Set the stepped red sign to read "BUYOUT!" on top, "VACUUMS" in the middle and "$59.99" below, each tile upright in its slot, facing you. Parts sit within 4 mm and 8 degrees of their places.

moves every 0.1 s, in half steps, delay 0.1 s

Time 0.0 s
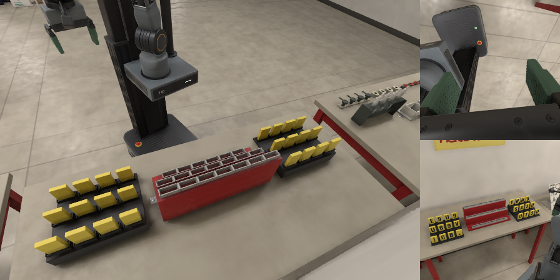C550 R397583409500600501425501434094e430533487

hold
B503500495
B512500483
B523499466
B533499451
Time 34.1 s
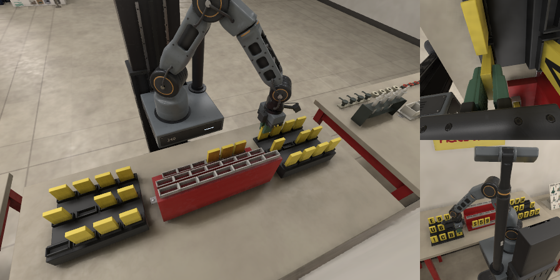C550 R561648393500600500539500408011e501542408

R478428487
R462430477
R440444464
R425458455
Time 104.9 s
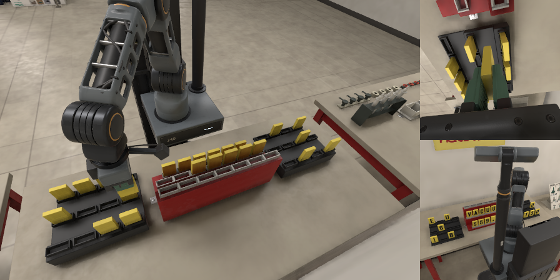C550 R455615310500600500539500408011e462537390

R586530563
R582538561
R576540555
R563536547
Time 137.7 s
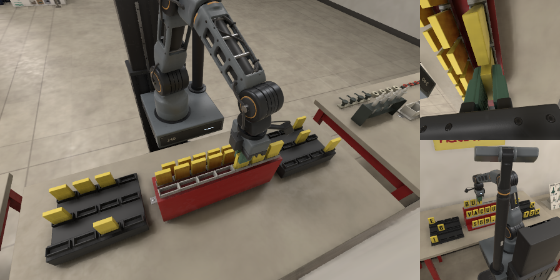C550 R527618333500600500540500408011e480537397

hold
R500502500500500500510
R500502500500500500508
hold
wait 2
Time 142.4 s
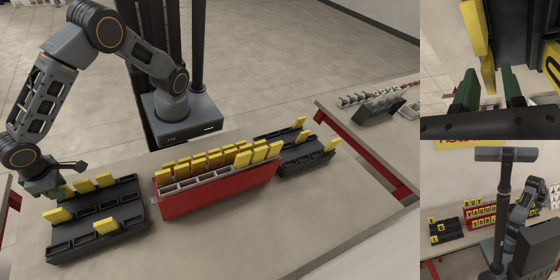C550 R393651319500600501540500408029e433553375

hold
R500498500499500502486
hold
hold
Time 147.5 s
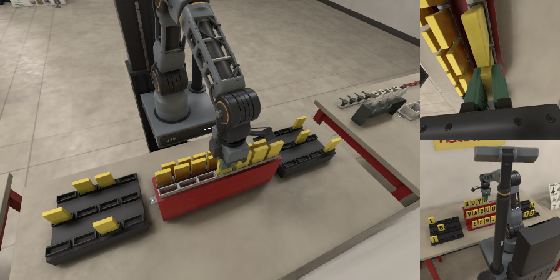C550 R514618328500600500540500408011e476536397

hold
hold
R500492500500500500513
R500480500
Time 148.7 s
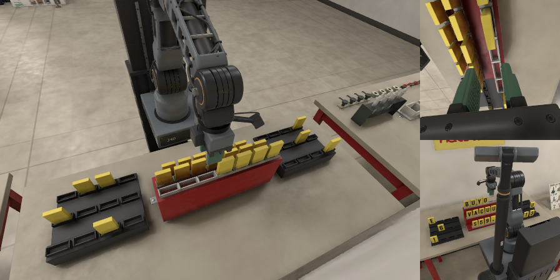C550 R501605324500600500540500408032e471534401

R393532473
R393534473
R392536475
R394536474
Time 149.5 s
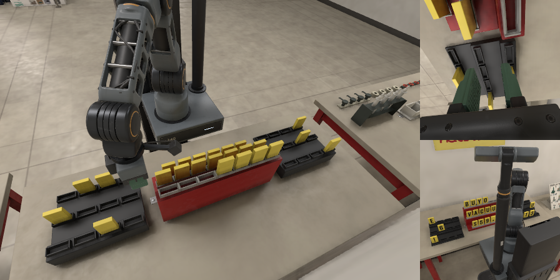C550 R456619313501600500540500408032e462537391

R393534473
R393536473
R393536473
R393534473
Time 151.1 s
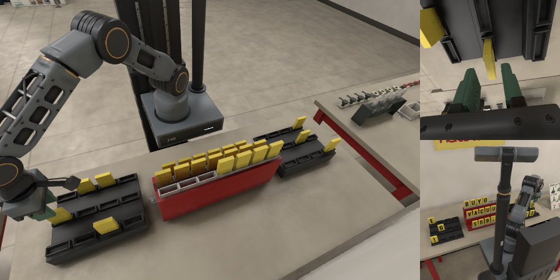C550 R401639300500600500540500408032e438556369

R500540500
R500522500
R500506500
R500500500
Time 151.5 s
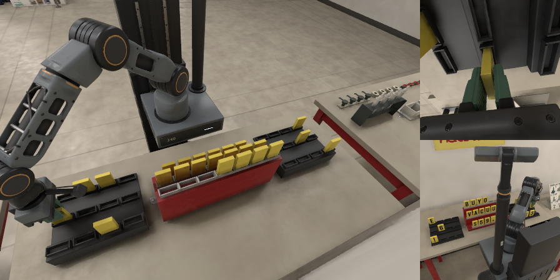C550 R401647300501600500540500408014e437559366

R500500500499500502486
R500500500
R500500500500500500500
hold
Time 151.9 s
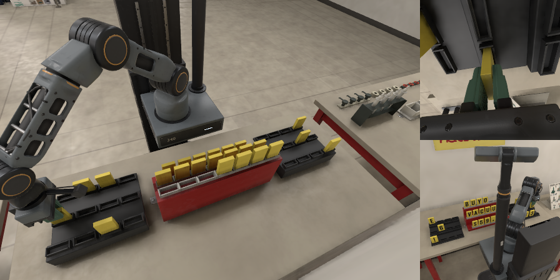C550 R401647300500600500540500408011e437558367

R500498500
R500488500
R502474501
R504452500
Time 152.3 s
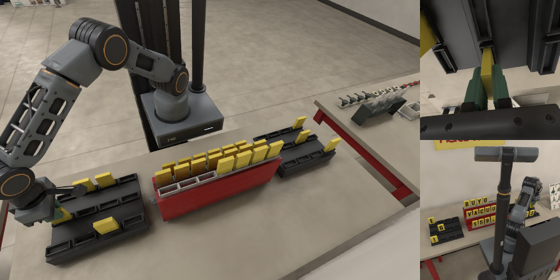C550 R401646300500600500540500408011e437558367

R511434502
R529426506
R549432511
R574444516
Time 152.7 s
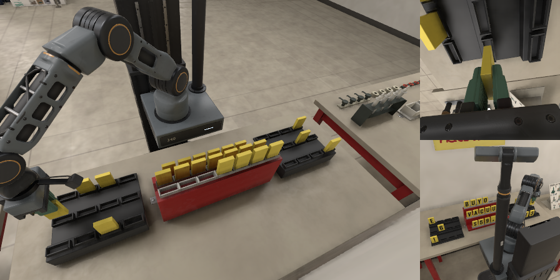C550 R404634300500600500540500408011e440553371

R590456521
R600462523
R605466523
R606468522
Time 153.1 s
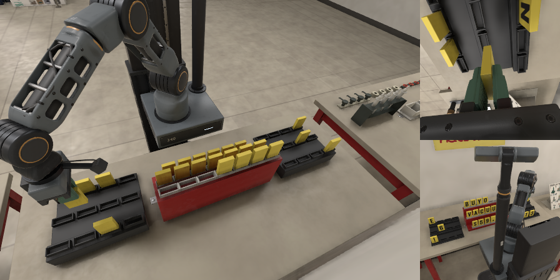C550 R421623304500600500540500408011e450544379

R606466522
R605466523
R605468523
R605472523
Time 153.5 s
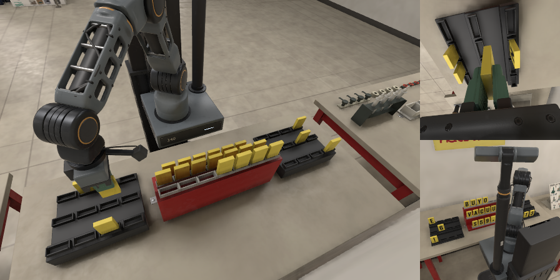C550 R443616309499600500540500408011e459538388

R605476523
R608482523
R609490524
R611496525
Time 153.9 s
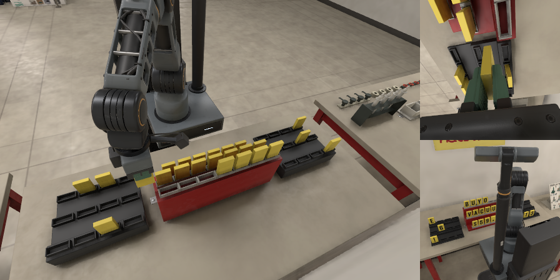C550 R466611314499600500539500408011e465536395

R609500524
R608500523
R599502522
R583502517
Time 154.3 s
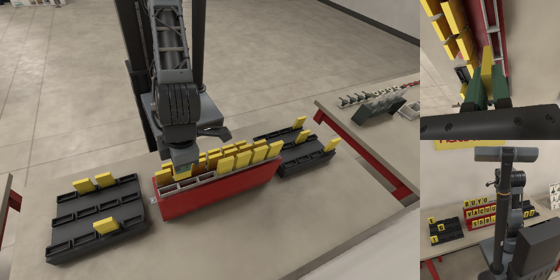C550 R489610319499600500540500408011e470535398

R564504513
R535502507
hold
R501500498
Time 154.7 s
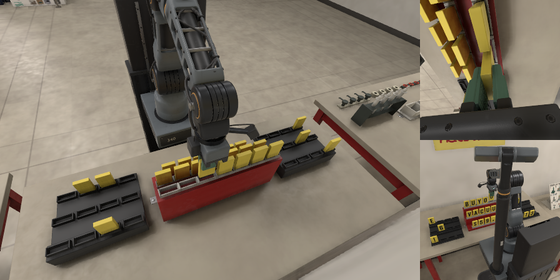C550 R502611322499600500540500408011e473535398

hold
R500502500
R500510500
R500518500
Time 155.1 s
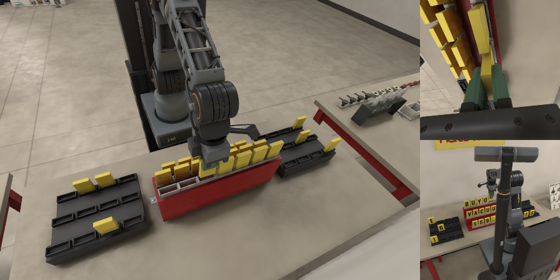C550 R502611322500600500540500408011e473535398

R500524500
R498524499
R498524499
R501520498
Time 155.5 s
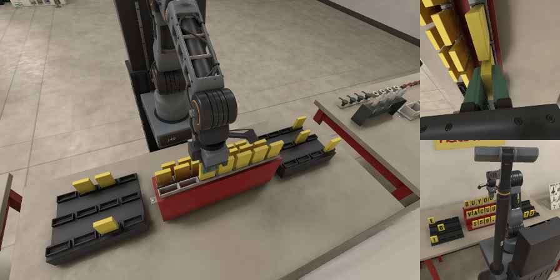C550 R502616322499600500540500408011e473536396

hold
hold
R500502500500500500510
R500502500500500500508
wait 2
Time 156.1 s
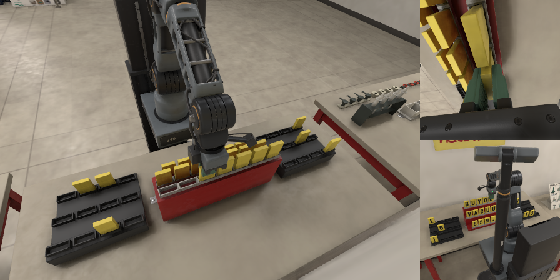C550 R502618322500600500540500408011e473536395

hold
hold
R500498500500500500513
R500488500
R500474500
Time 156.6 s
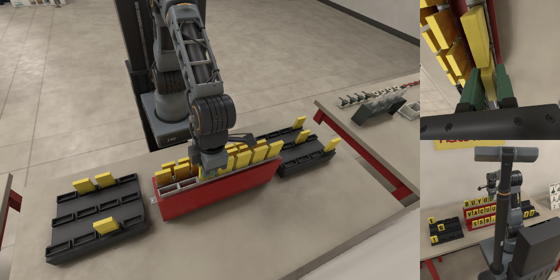C550 R502618322500600500540500408019e474536395

R495454501
R490442501
R472446504
R453462504
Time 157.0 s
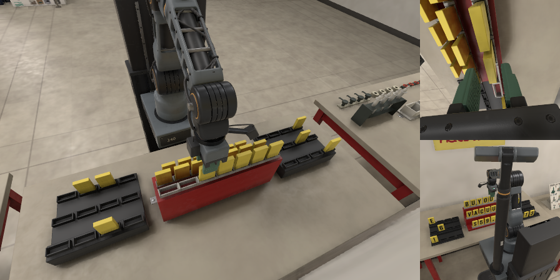C550 R501609322500600500540500408032e472535398

R428490508
R414518511
R407538512
R403546510
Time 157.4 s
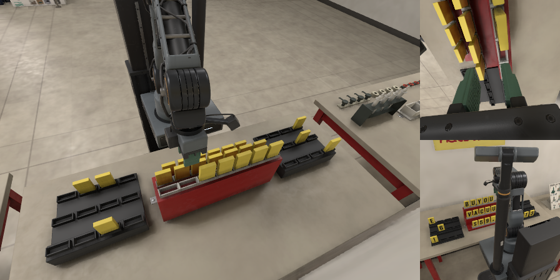C550 R488607324500600500540500408032e468534403

R405548511
R405550511
R405550511
R405550511
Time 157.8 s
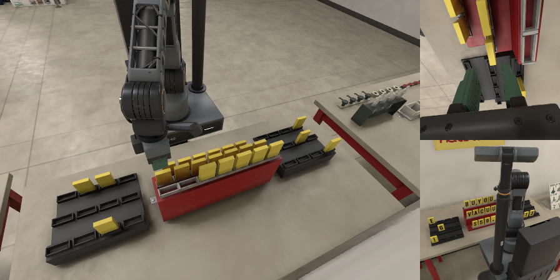C550 R467617326500600500540500408032e465534404

R405552511
R405552511
R405552511
R405552511
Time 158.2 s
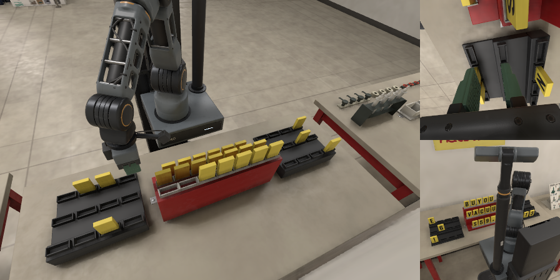C550 R447627329501600500540500408032e461534400

R408550510
R413548509
R429542506
R446534505
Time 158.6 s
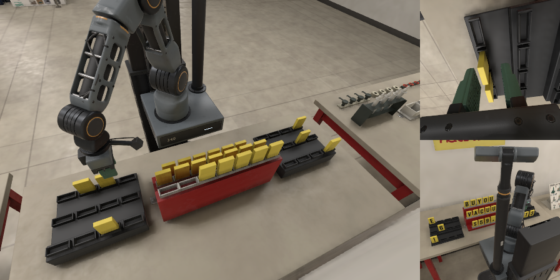C550 R428638331501600500540500408032e454537393

R470518503
R490506501
hold
hold
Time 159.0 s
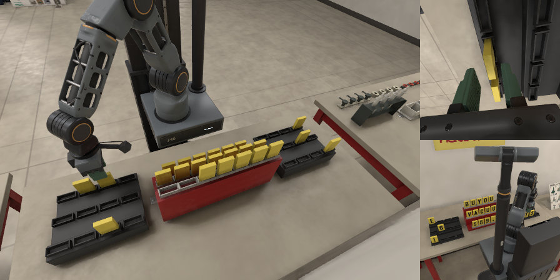C550 R421642332500600500540500408032e450539390

R501520498
R503540499500500500482
R501548498
R500540500
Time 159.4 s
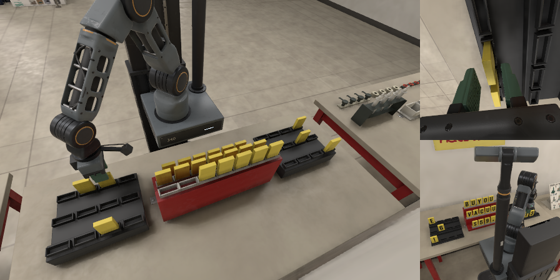C550 R421647332500600500540500408032e449540388

R500522500
R502508501
R500500500
R500500500500500500486
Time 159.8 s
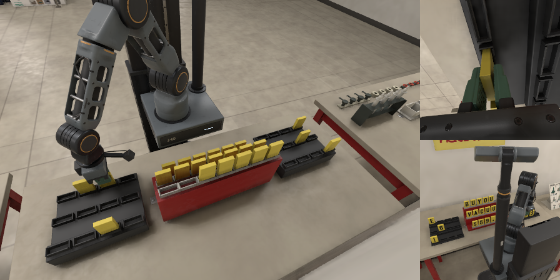C550 R421652332500600500540500408014e448542385

hold
hold
hold
R500498500
R500488500
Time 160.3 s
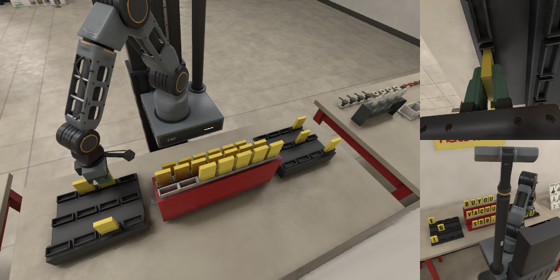C550 R421652332500600500540500408011e448542385

R500474500
R503454499
R508436498
R524422496
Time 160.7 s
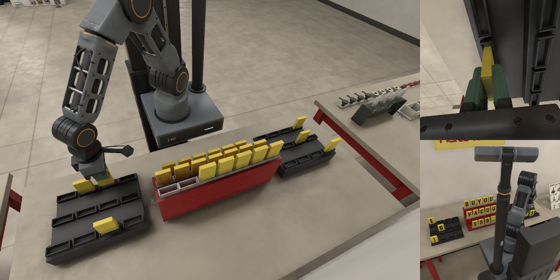C550 R422645331500600500540500408011e449540388

R540420491
R557426487
R570434484
R580438483
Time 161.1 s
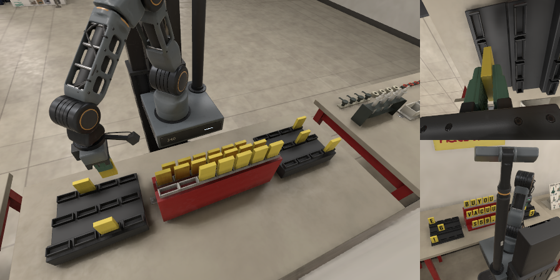C550 R431629329500600500540500408011e456536397

R585440483
R586442482
R587448480
R592458478
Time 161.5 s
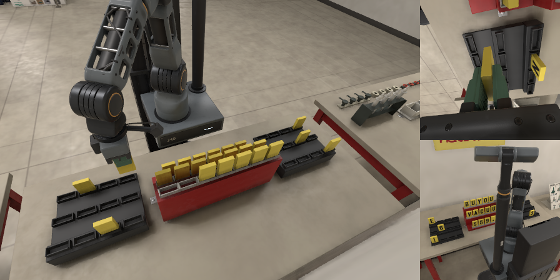C550 R449616326500600500540500408011e462534403

R595472478
R599484478
R602494477
R599500478
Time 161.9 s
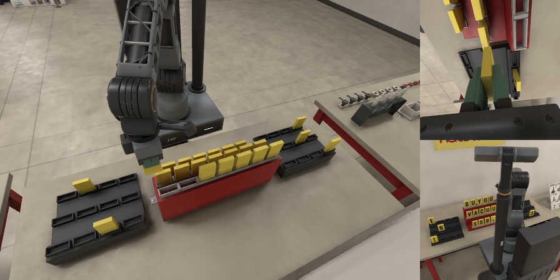C550 R469610321499600500540501408011e465534402

R594502479
R579504482
R559504487
R533504492
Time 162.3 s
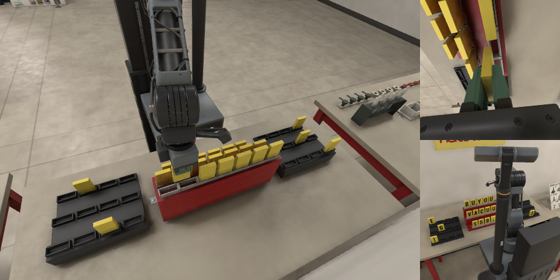C550 R487611317499600500540501408011e469535397

R511502497
hold
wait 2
R500510500
R502520501
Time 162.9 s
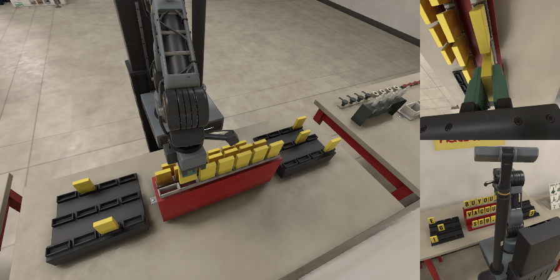C550 R490611317500600500540500408011e470536395

R502526501
R500524500
R500522500
R500520500
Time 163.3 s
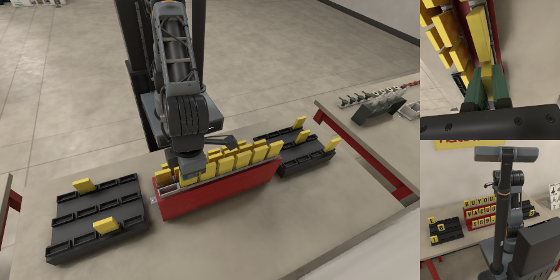C550 R490616317500600500540500408011e471536394

R500512500
hold
hold
R500500500500500500510
R500500500500500500508
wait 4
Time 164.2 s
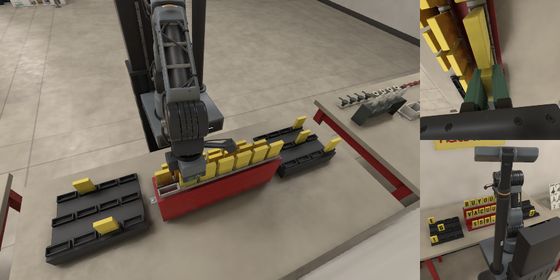C550 R490618317500600500540500408011e471537393

hold
hold
R500494500500500500513
R500482500
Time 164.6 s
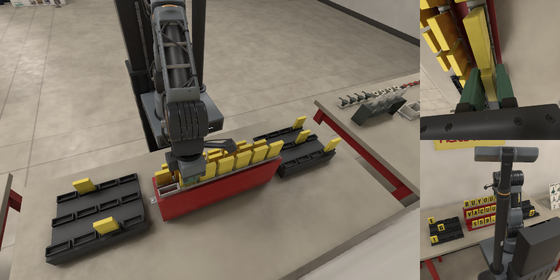C550 R490618317500600500540500408019e471537393

R502464501
R506446506
R519442516
R535450528
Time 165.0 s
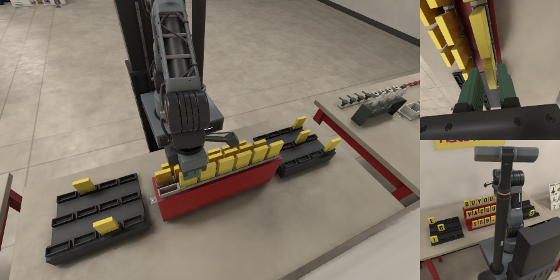C550 R491611317500600500540500408027e470536396

R553468544
R571490557
R581506567
R584514569
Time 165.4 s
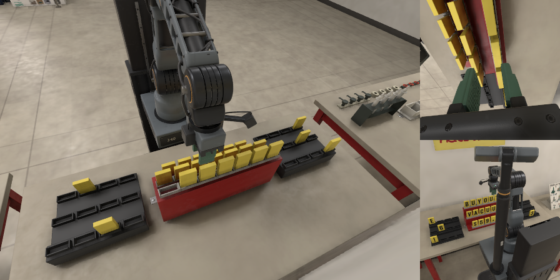C550 R501604326500600500540500408032e471534403

R584516569
R584518569
R584520569
R584526569
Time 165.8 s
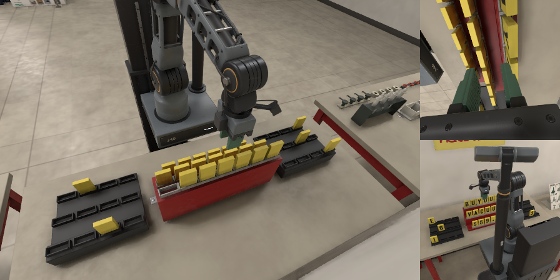C550 R519607341499600500540500408032e472533407

R584530567
R583534568501500498500
R583534568
R583536568
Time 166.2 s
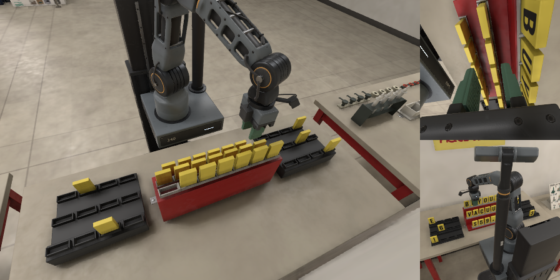C550 R536613355499600500540500408032e477534408

R582536566
R584536567
R584536567
R584536567
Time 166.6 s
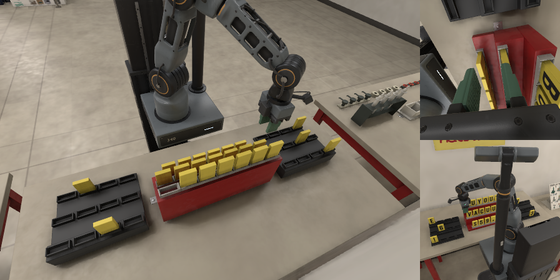C550 R554620369499600500539500408032e486536407

R584536567
R583536568
R583536568
R584536567
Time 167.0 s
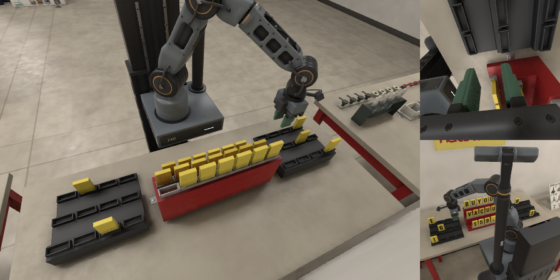C550 R571628384499600500539500408032e498541407

R584536567
R584536567501500498500
R580536565
R579536563
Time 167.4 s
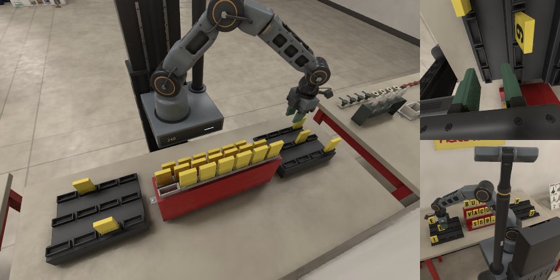C550 R588635398499600500540500408032e512549410

R569534556
R553528544
R536520529
R516510512
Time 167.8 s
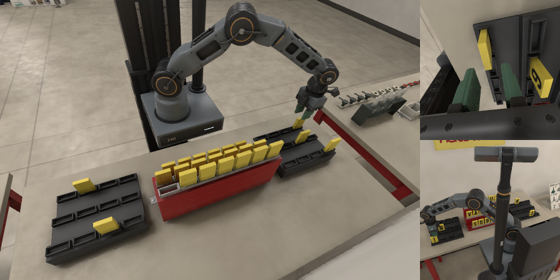C550 R602641410499600500540500408032e524560414

R504504500501500498500
R499500497
hold
hold
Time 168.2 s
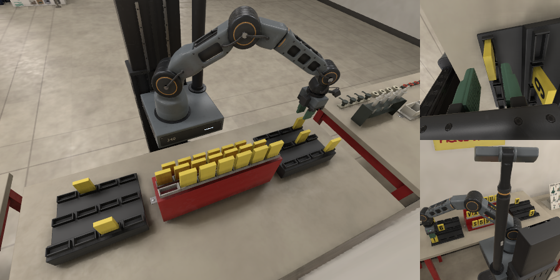C550 R604643411500600500540500408032e526561415

R501520498
R501540498500500500482
R501548498
R498538499
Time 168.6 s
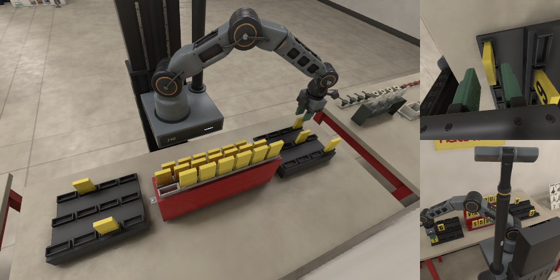C550 R604647411500600500540500408032e527563415

R498522499
R500508500
hold
R500500500500500500486
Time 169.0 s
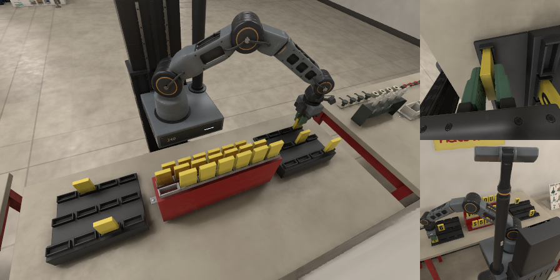C550 R604652411500600500540500408014e528565415

hold
hold
hold
R500498500
R500488500
